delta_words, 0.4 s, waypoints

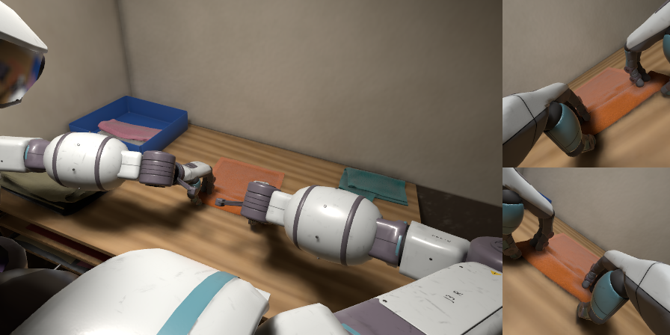R 66 655 665, 1 98 20, 20 -20 96, 32, tips 21 32 153, 30 84 155, 6 85 155. L -103 653 733, 12 98 17, -42 20 -88, 33, tips 21 -31 153, 30 -84 155, 5 -85 154. Base. Camera 683, 5 58 81, 100 -9 0

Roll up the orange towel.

R down 5 away 1 tipnear 1 open 1t500500500m500501500 L right 1 down 5 away 1 tipaway 0t500500500i500500500m500501501 B500500500
